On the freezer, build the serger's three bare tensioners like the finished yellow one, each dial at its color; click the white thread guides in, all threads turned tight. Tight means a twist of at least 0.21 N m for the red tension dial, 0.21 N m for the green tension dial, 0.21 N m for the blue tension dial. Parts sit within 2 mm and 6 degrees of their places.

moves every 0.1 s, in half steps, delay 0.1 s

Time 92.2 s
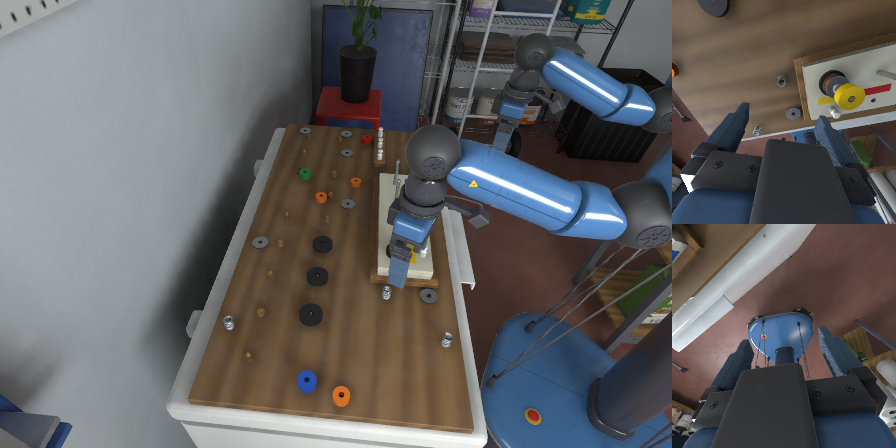C543 R606635465500600500549500587094e681599450 L535634366500600500549500587094e612594357

hold
R500498500 L500498500
R500496500501498502500 L500496500501498502500
R498492501502492506500 L498492501504492505500
R498488501506488511500 L498488501506484511500
R498486501507484515500 L498486501507478515500
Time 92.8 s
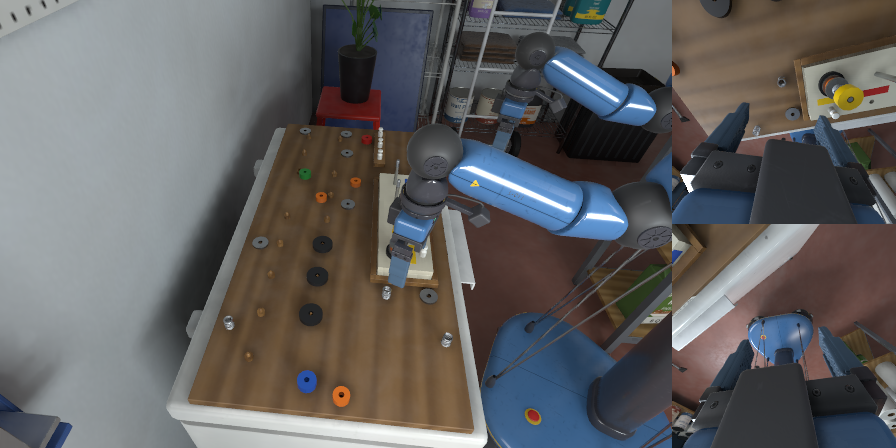C543 R606634465498600501547500588094e682599450 L535634367498600501547500588094e613594356

R498484501508480518500 L498484501506476517500
R496482501509478520500 L496484501506474519500
R494484502506478519500 L494484502507474521500
R494484502504480518500 L494486500505474520500
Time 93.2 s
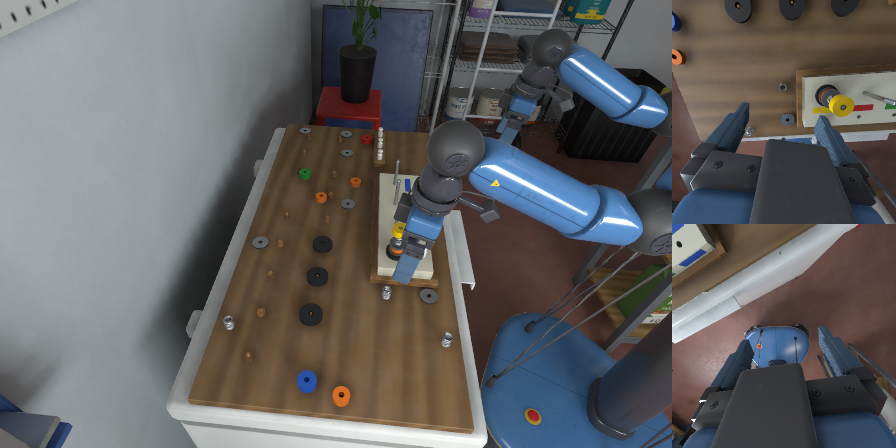C543 R605630465483598506532500595094e689601448 L534630367483598505528500596094e620597355

R496486499504482518466 L496486499503478516466
R497490499505486513500 L496488499502484512500
R498492501 L498494501501492508500
R500496500501498502500 L500498500
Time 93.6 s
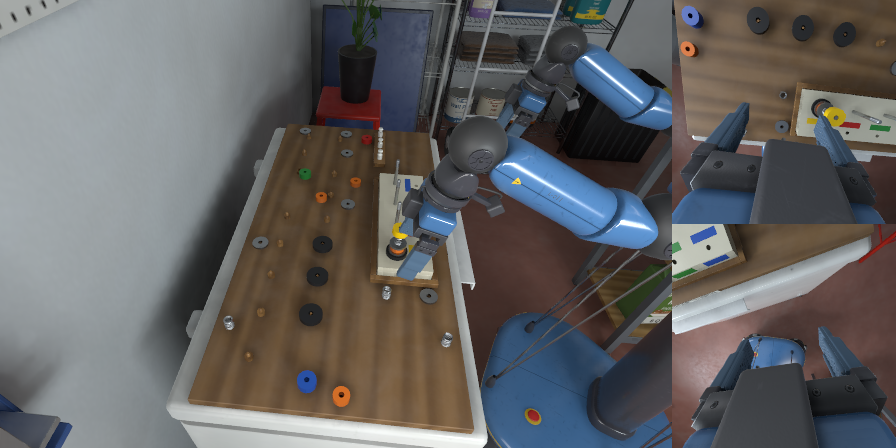C543 R604628465472596506521500598094e693601447 L533627367472596504514500599094e624598355

hold
hold
hold
R500500500
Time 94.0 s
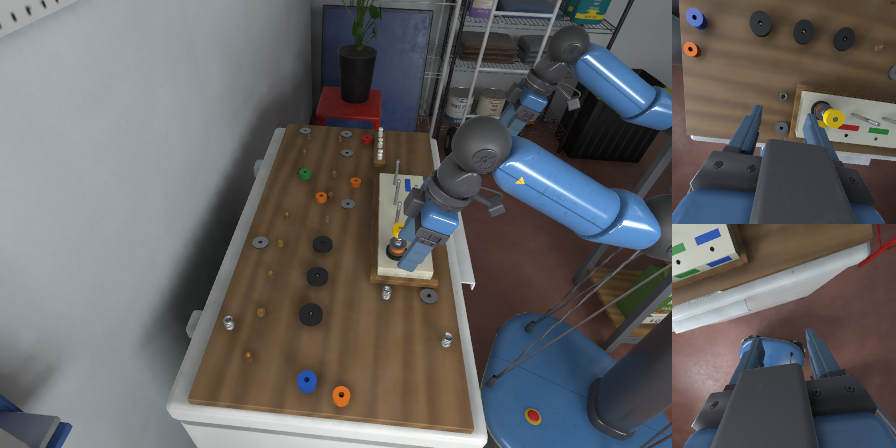C543 R604627465471596506520500598060e694601447 L533627367471596504513500599060e625598355

hold
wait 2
B503500505
B509499512
B516498519
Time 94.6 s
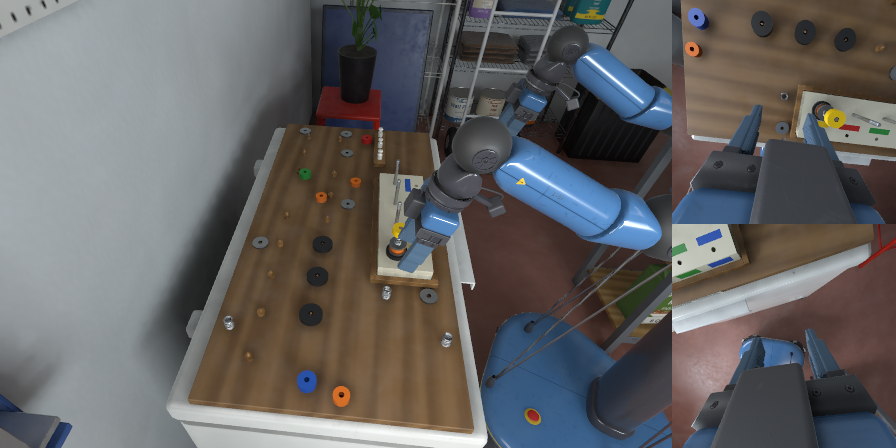C543 R602627464471596506518500598060e691601448 L532627365470595503512500599060e624598355

B521498526
B526498533
B530498538
B532497542
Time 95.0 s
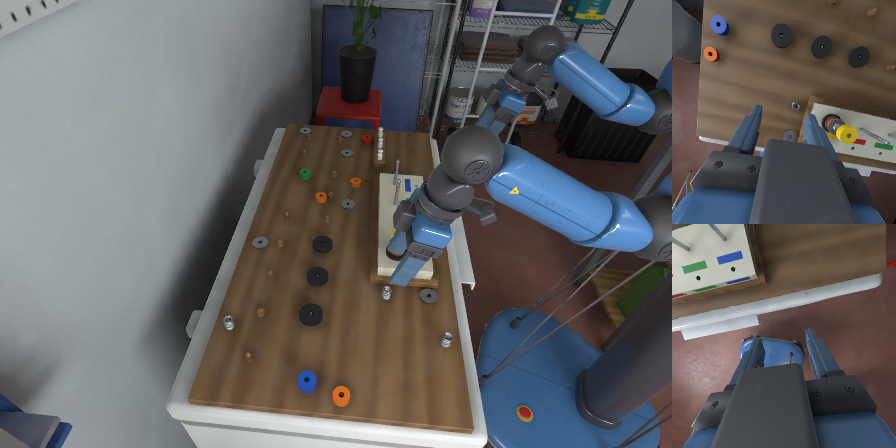C543 R588627462471596503510500599060e681601452 L527627357470596501504500600060e620598355

B534497545
B535497546
B536498546
B535498545
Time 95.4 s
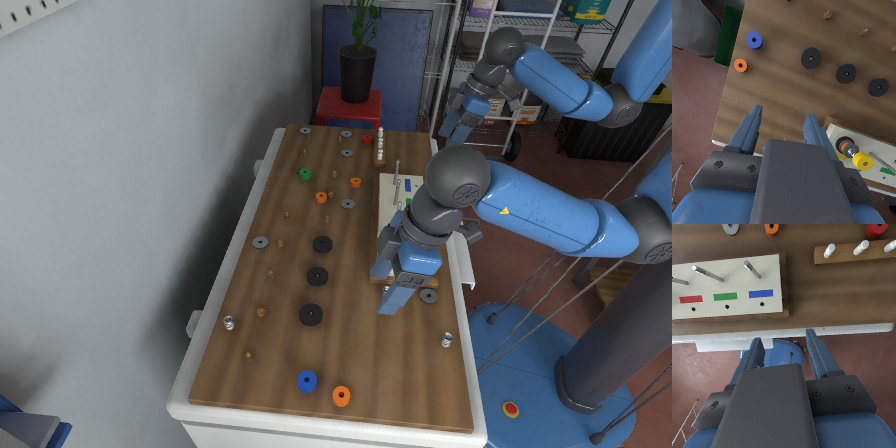C543 R566627455471596499496500600060e660601458 L520627343471596497490500599060e613598353

B533497543
B529497538
B526498534
B522498528
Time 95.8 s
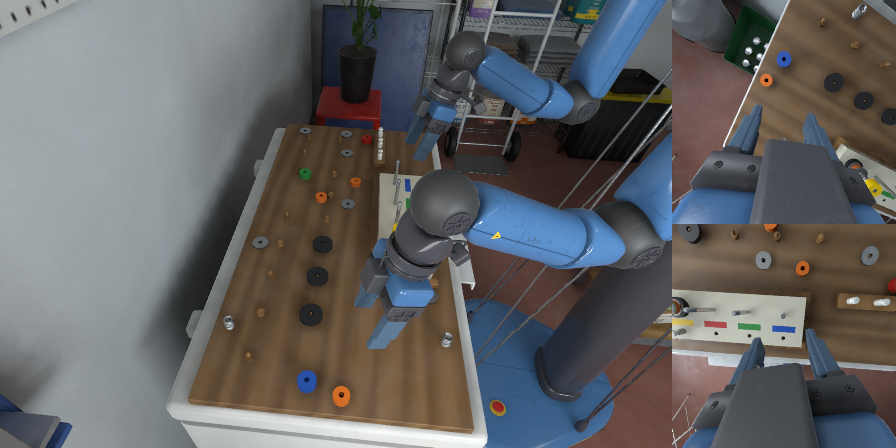C543 R546627447471596495484500599060e639601461 L514628329472596493477500597060e606598351

B516498521
B510499514
B505500507
hold
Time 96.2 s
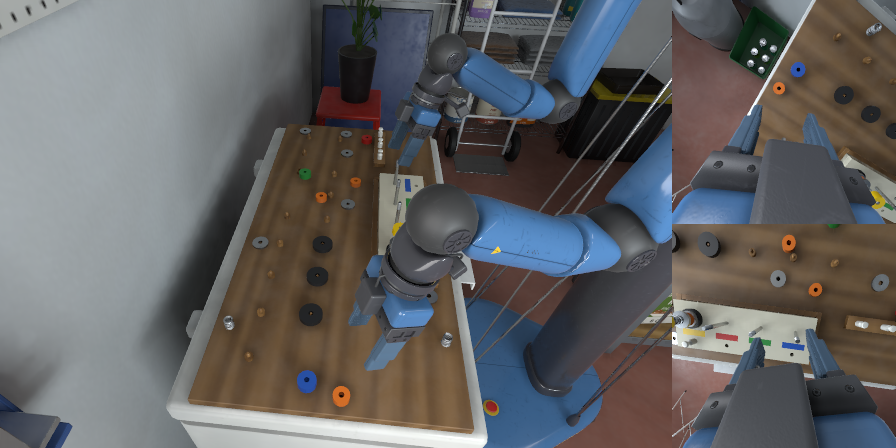C543 R538627441472596494478500598060e627601462 L513627322472596491472500596060e602598349

hold
hold
hold
hold
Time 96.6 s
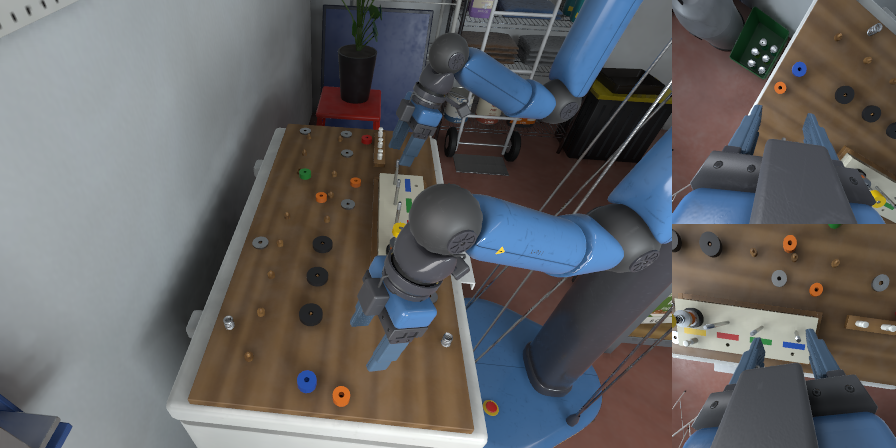C543 R539627441471596494478500598060e627601462 L514627322472596491472500596060e602598349

R495502506 L495506506500502500500
R495504516500498500500 L491510513500504498500
R487506535500494500500 L479516530500510496500
R479508556500490498488 L465522549503516494497
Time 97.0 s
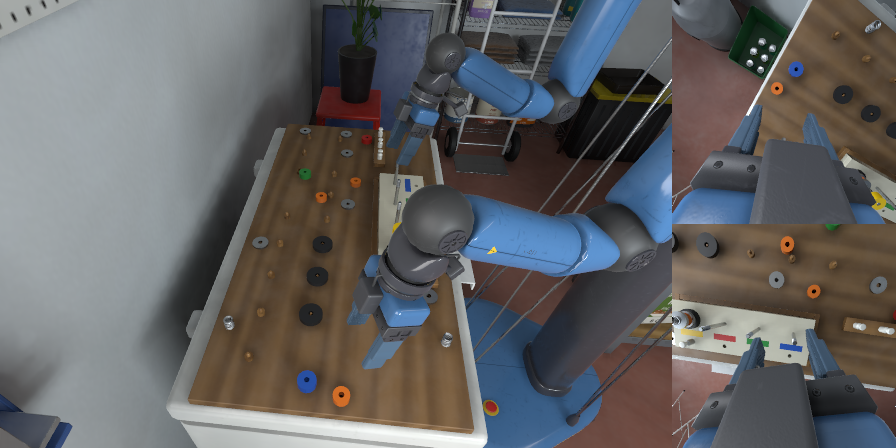C543 R538628444472596493477500597060e627601462 L512629324473596492474500597060e602598349

R471512576500488498500 L456528566503522492500
R466516587500488498500 L447530573501526492500
R463518591502488498500 L445530577501528492500
R466518589502486498500 L447528575503526492500
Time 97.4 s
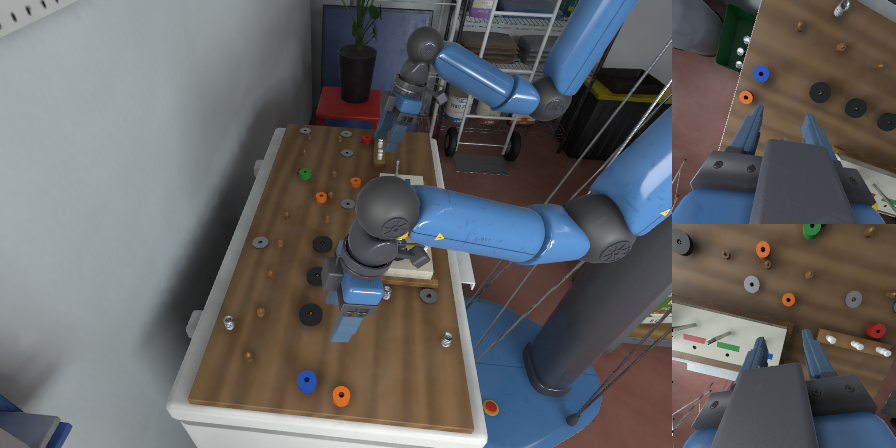C543 R530631463474596490467500594048e621600464 L500636341478598498494501600057e591595352

R468520589502486498500 L454524568503524492500
R468520589502486500500 L463520555501520494500
R468520589502486500500 L477514536500512498500
R466520589502488498500 L488508517500506498500
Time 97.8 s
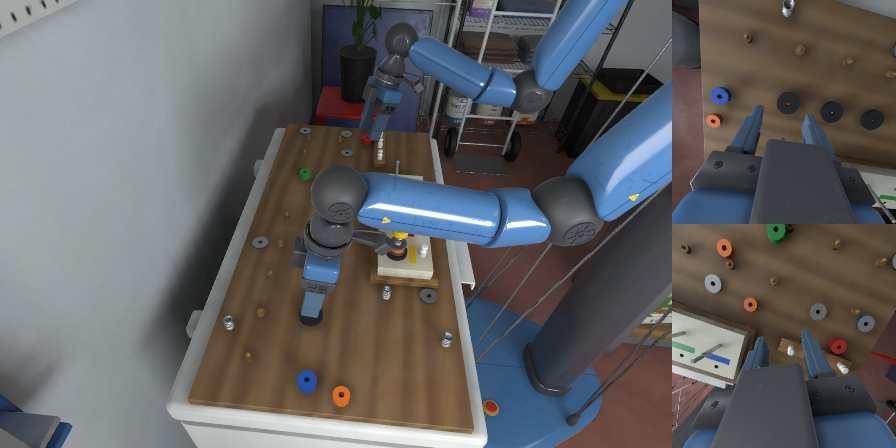C543 R523636480476596488458500591048e614599468 L492641353483599501508500600057e582591354

R466520589502488498500 L495504506
R466520587502486498500
R468518589502486498500
R468516587502488500500
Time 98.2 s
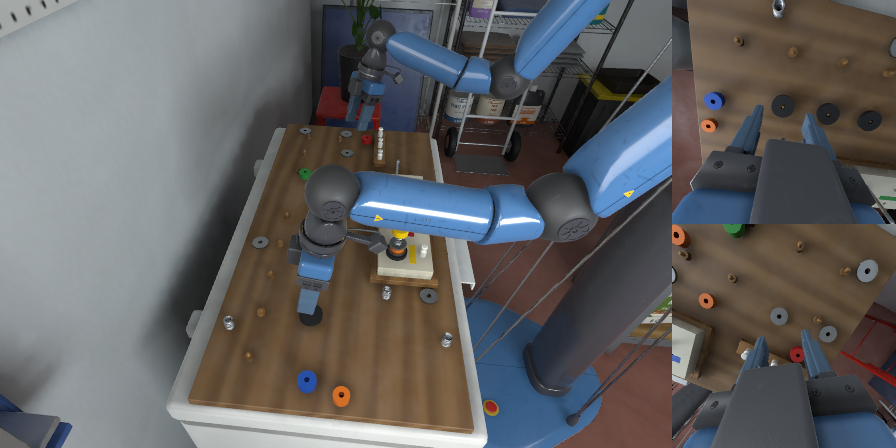C543 R516640500479597487448501586048e603594476 L491641354484599502509500600057e580590355

R471514580502488500500
R476512566502490500500
R484508543502494500500
R492504521
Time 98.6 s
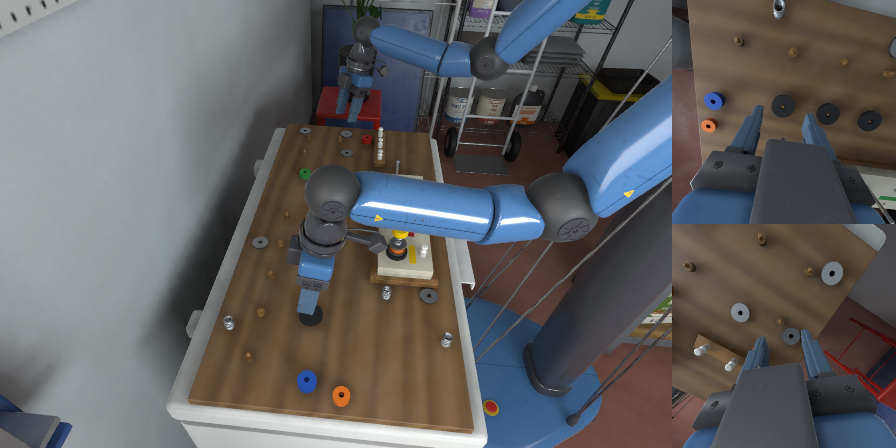C543 R509644517481597486441500581048e591586487 L491641354484599502509500600057e580590355

R497500508
R500498500500500500500
hold
hold
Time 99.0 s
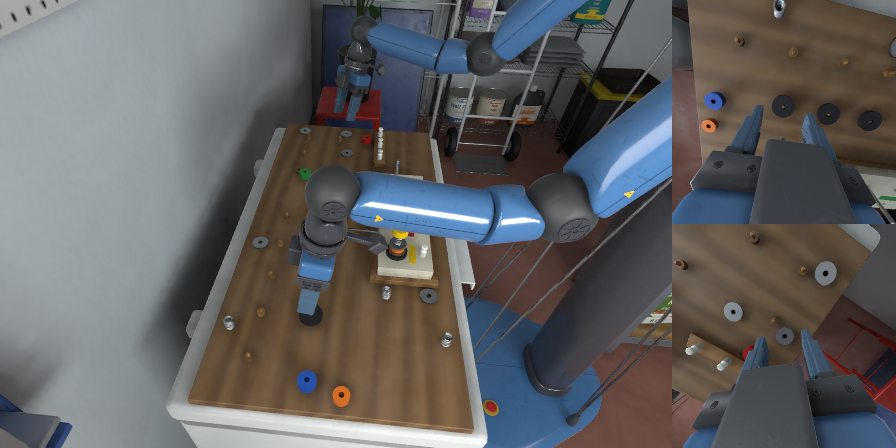C543 R509644518481597486441500581048e591586488 L491641354483599502509500600057e580590355

hold
R500510500e500510500 L500510500e502512500
R500524500e500524500 L502524500e502526500
R500532500e500534500 L502532500e502534500
R500528500e500530500 L500528500e500530500
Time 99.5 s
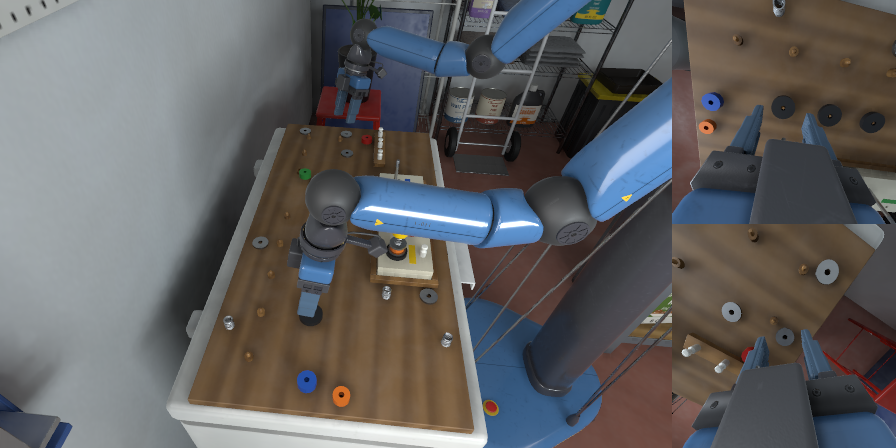C543 R509647518481597486441500581048e591588488 L491644354483599502509500600057e581592355

R500514500e500518500 L500516500e500518500
L500502500
hold
hold
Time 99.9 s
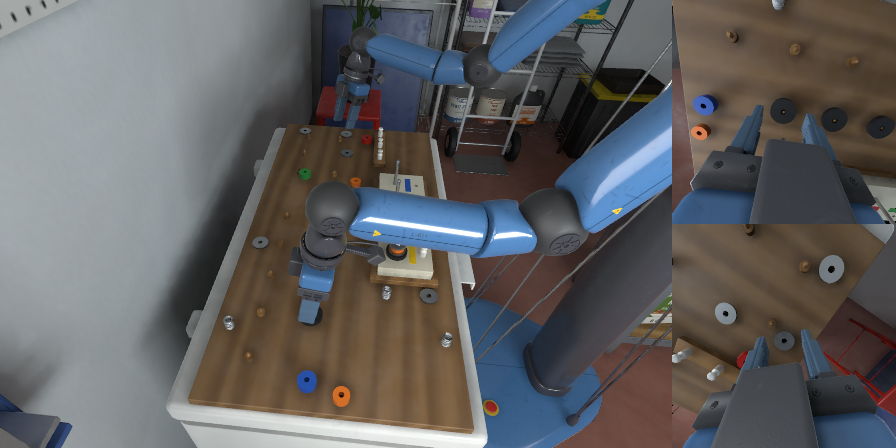C543 R509650518481597486441500581048e591592488 L491648354484599502509500600057e581596355

hold
L500508500
L500518500
L500526500
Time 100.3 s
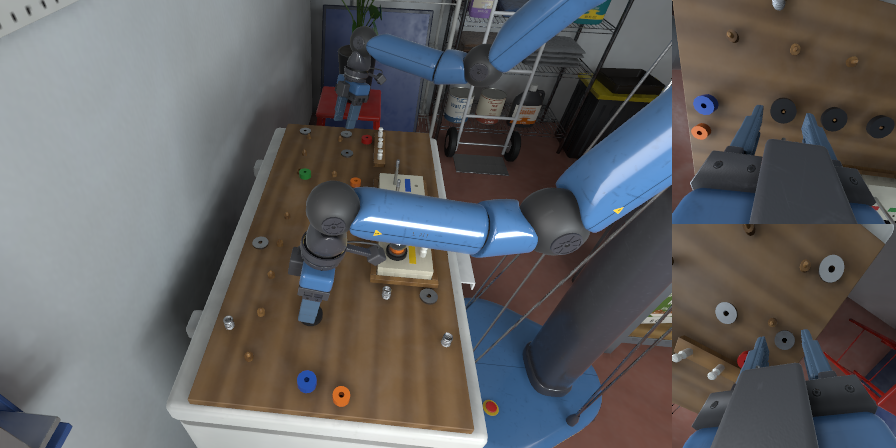C543 R509650518481597486441500581048e591592488 L491649354483599502509500600057e581596355

L502530500
L502528500
L502522500
L500514500
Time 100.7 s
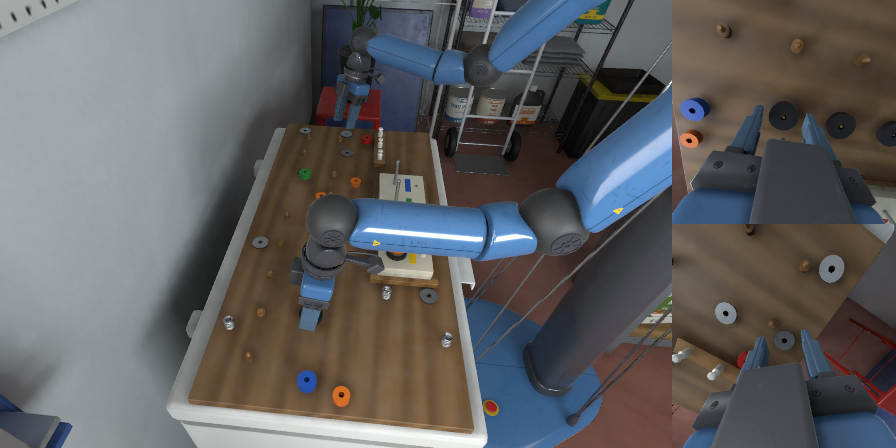C543 R509650518481597486441500581048e591592488 L491655354484599502509500600057e581597355

L500508500
hold
hold
L500498500500500500480
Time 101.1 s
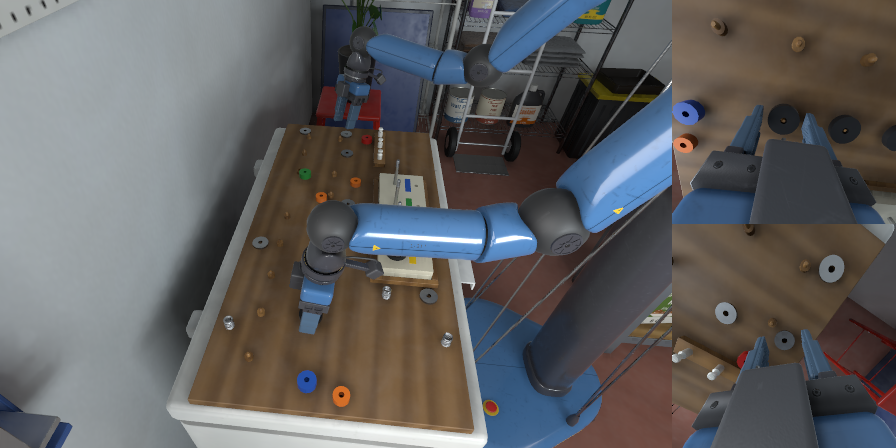C543 R509650518481597486441500581048e591592488 L491657354483599502509500600057e581597355

hold
hold
hold
hold
hold
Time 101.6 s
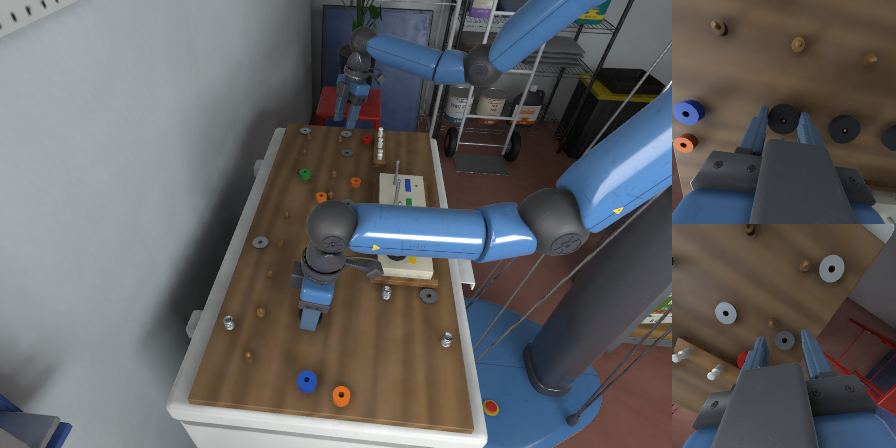C543 R509650518481597486441500581048e591592488 L491657354484599502509500600043e581597355

L500500500500500500493
L500500500500500500504
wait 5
L502484500
L502468500
L500460500
L502460502
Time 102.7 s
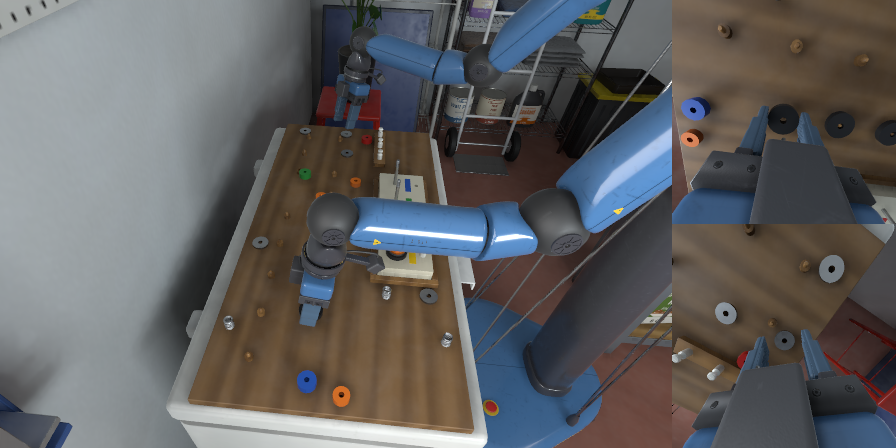C543 R509650518481597486441500581048e591592488 L491651354483599502509500600043e581597355

L510462517
L519464536
L531468559
L541468578
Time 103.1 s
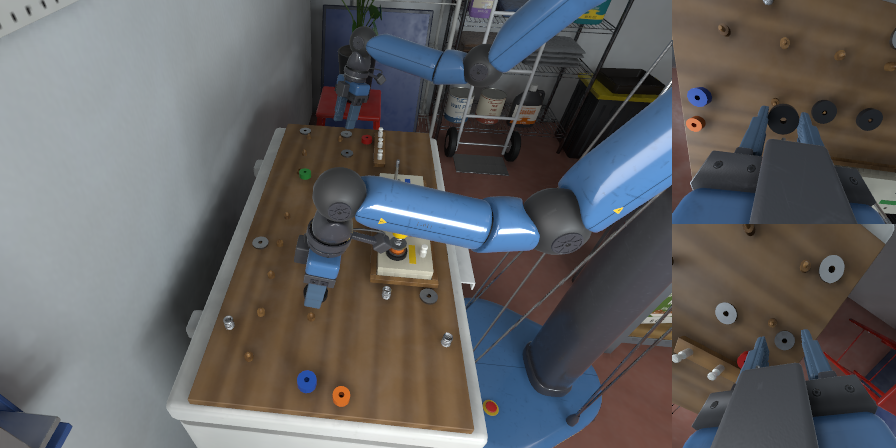C543 R509650518481597486441500581048e591592488 L494644360483599502509500600043e583597356

L546470587
L548472589
L548476591
L548478591
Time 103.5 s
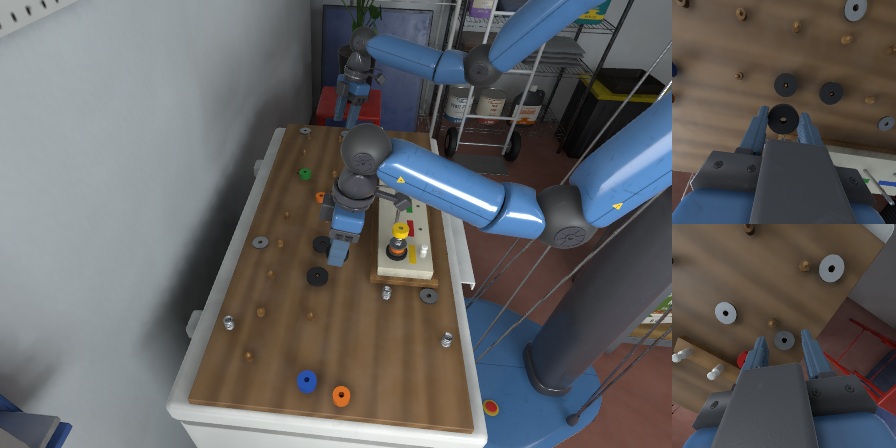C543 R509650518481597486441500581048e591592488 L504638379483599501509500600043e589601362

L546478591
L548480591
L548482589
L548484589
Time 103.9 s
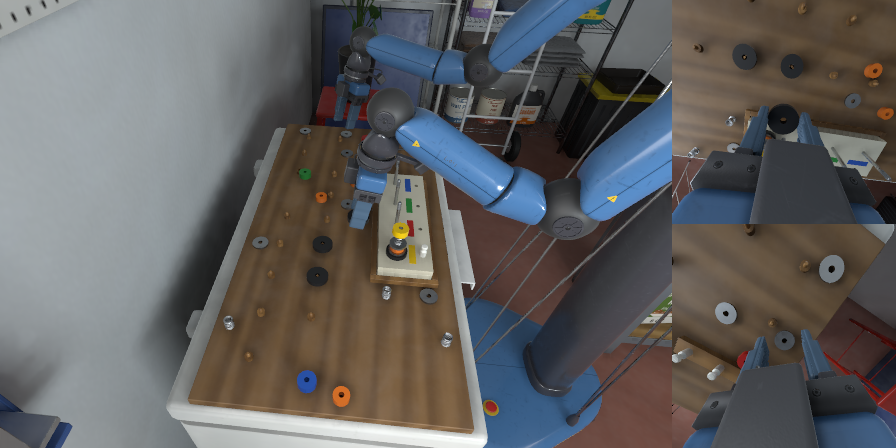C543 R509650518481597486441500581048e591592488 L515633399483599501509500600043e594602368

L548486591
L546488591
L546490589
L548492589500500500500
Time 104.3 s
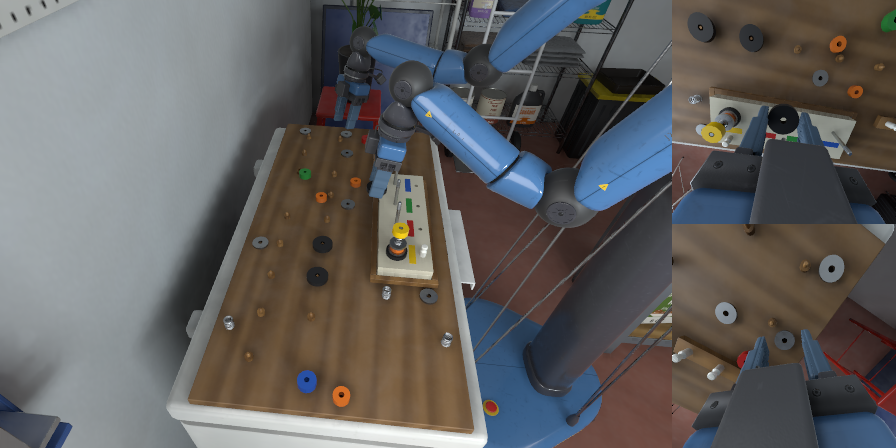C543 R509650518481597486441500581048e591592488 L525631419483599501509500600043e596601375

L548496591
L546500589
L543502580
L536502568
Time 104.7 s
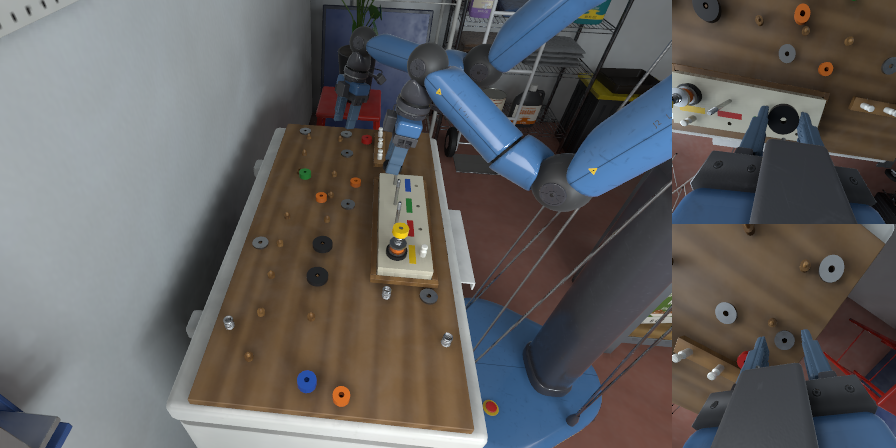C543 R509650518481597486441500581048e591592488 L535630438483599501509501600043e598600383

L522504542
L510502521
L503500506
L502500500
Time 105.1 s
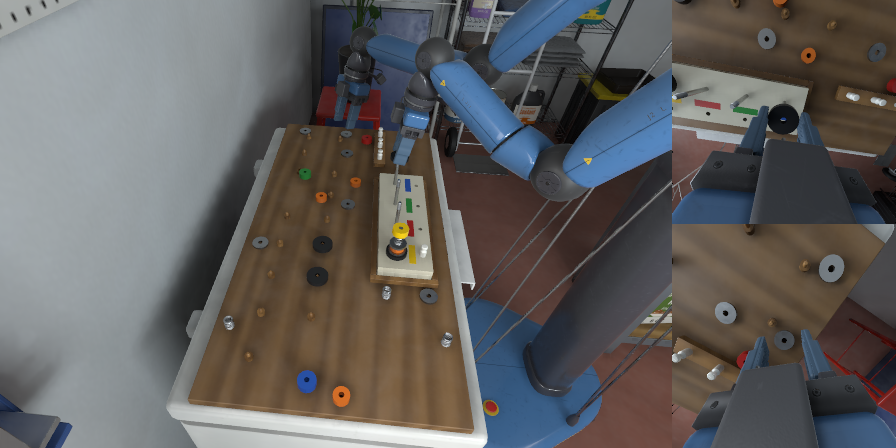C543 R509651518481597486441500581048e591592488 L540631447483599501509500600043e599598388

hold
hold
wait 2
L498500500
L496500502
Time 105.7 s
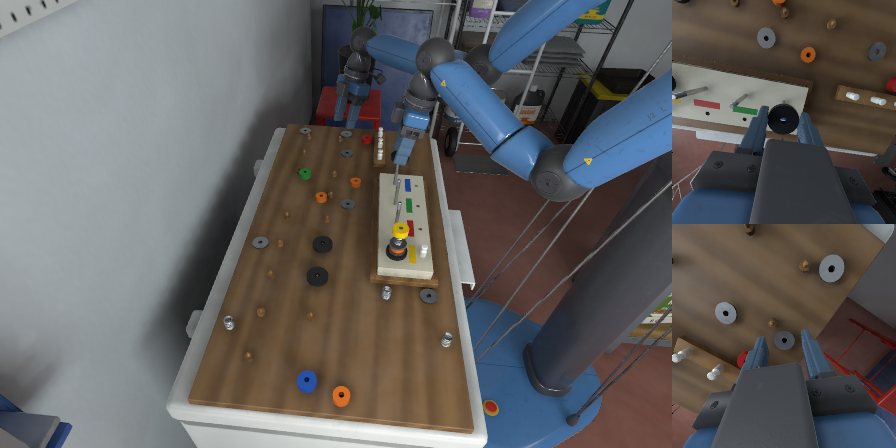C543 R509650518481597486441500581048e591592488 L540631446483599501509500600043e599598388

L496502504
L498504502
L500506500
L502508500
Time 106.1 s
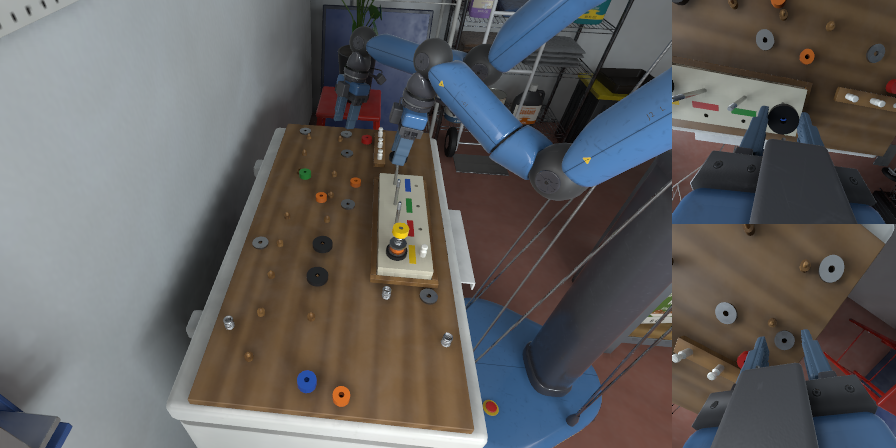C543 R509650518481597486441500581048e591592488 L539632447483599501509500600043e598598388

L502510500
L500510498
L500508498
L500504500
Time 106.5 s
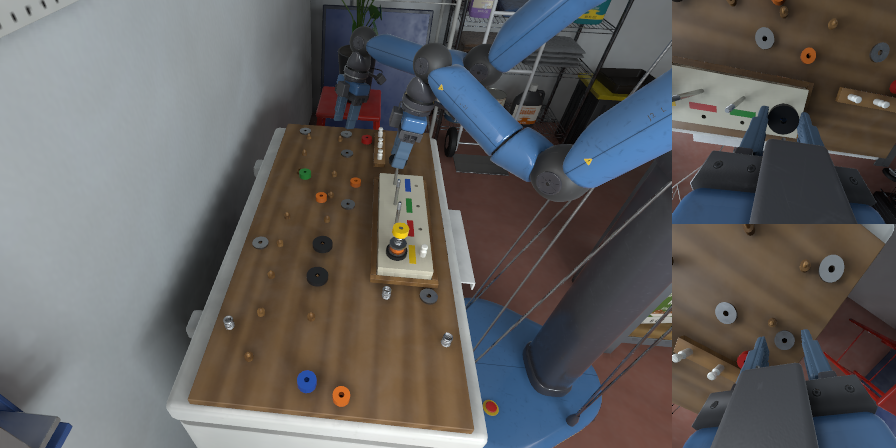C543 R509650518481597486441500581048e591592488 L539634447483599501509500600043e599598388

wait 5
L502498500
hold
hold
hold
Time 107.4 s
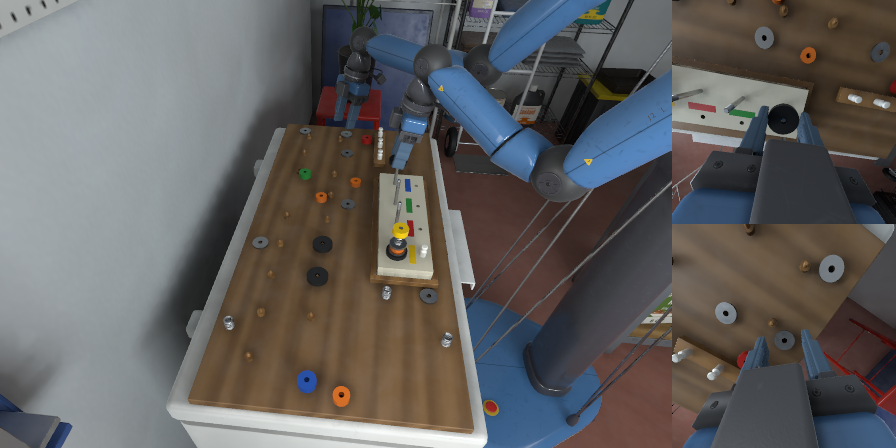C543 R509650518481597486441500581048e591592488 L539634447483599501509500600043e599598388

R502508500 L500518498
R504516500 L500538498
R504524498 L500550500
R504530498 L502558500
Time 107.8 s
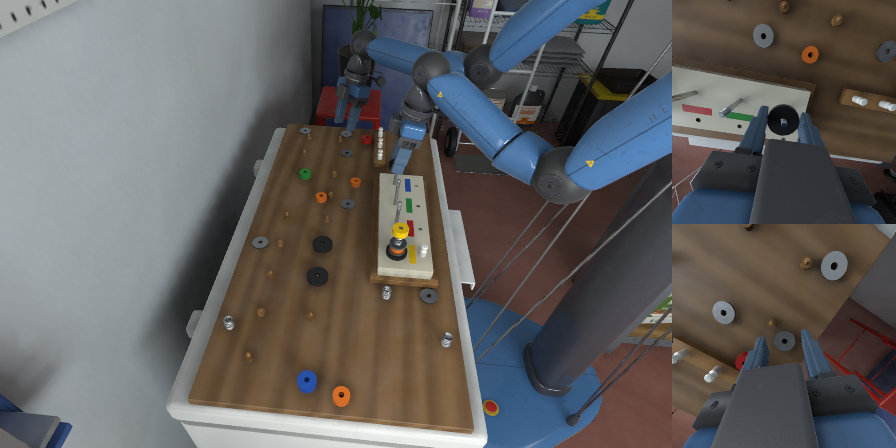C543 R510653518481597486441500581048e591593488 L539638447483599502509500600044e599599387

R502530500 L500556500
R500522502 L500540500500500500500
R500512500 L500524500
R502506498 L502510498
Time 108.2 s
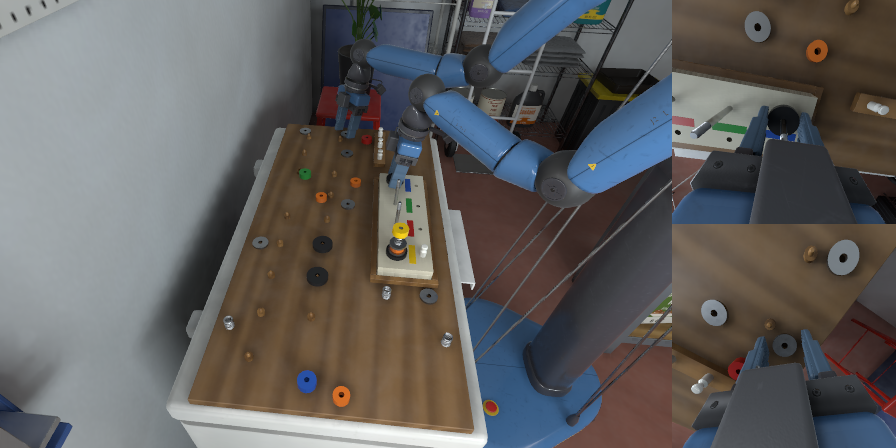C543 R510659518481597486441500581048e591593488 L539650447483599501509500600043e601600385

hold
R500500500 L500500500
hold
R500498500500500500480 L500500500500500500512
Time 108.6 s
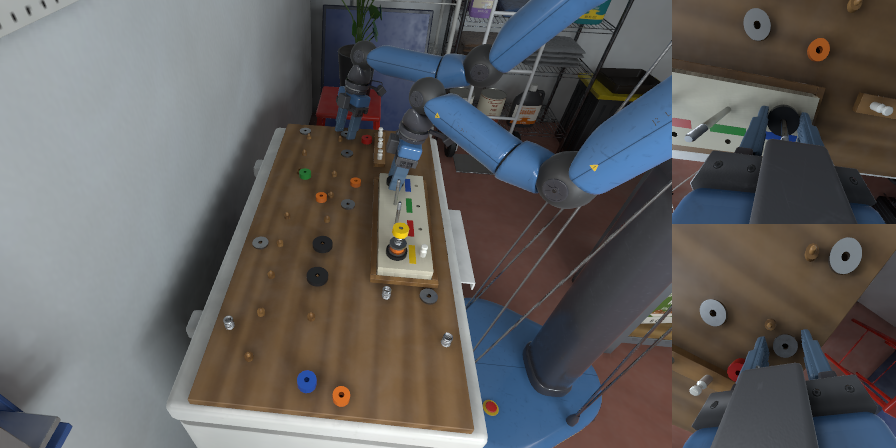C543 R510659518481597486441500581048e591593488 L539650447483599502509500600043e601600385

hold
hold
R500500500
R500500500
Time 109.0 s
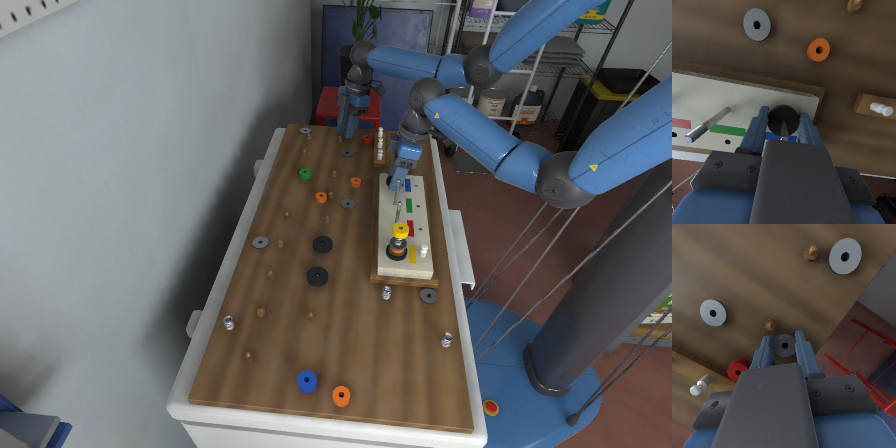C543 R510659518481597486441500581032e591593488 L539650447483599502509500600043e601600385

hold
hold
hold
hold
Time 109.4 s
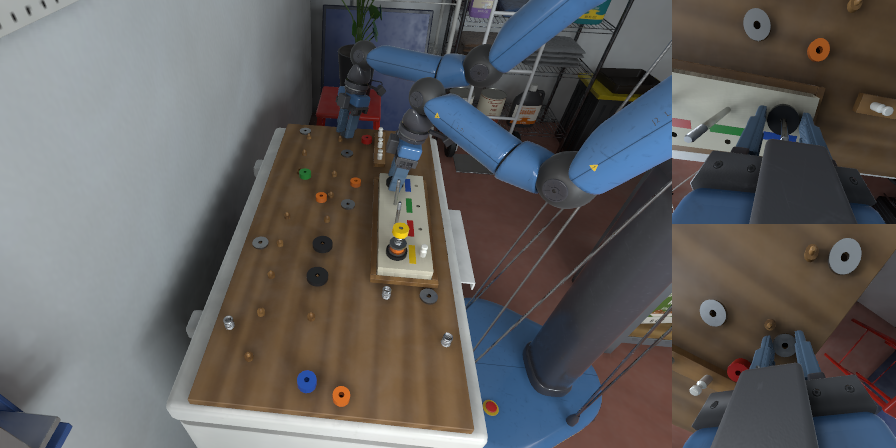C543 R510659518481597486441500581032e591593488 L539650447483599502509500600055e601600385

hold
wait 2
R503480494 L500468500
R507460485500502500500 L498434498
R516450461500506500500 L493410487
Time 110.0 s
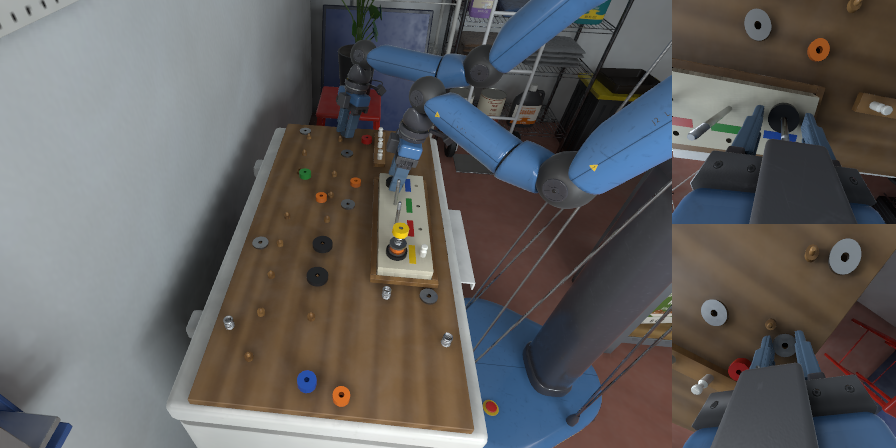C543 R510658517481597486441500581032e592593488 L539648447483599502509500600055e601600385

R526452436500510500500 L484406472
R532454419500512500500 L469420449
R537456407500512498500 L454442429500500502503
R537456401500514498500 L445474417
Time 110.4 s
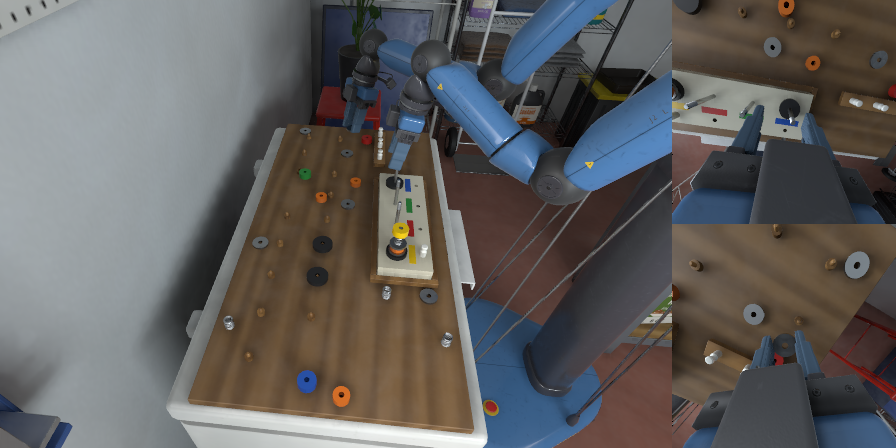C543 R515647505479597488447499585032e599599480 L535629441483598502509499600055e598599385

R537458401498514500500 L442502410500500502500
R537460403498514500500 L440518408498500504500
R537460403498514500500 L440526410
R539464403498514498500 L440530412500500504500
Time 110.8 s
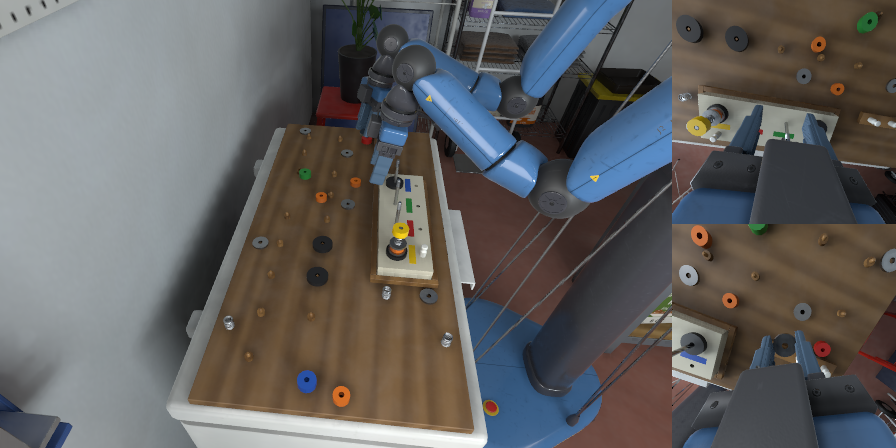C543 R524637481478597490457499590032e612605469 L521628419481598502510500600058e594600376

R539470403498514498500 L442530410
R537476403500514500500 L442530410500500504500
R537482403500514500500 L440530410
R534492413498512500500 L440532410500500504500
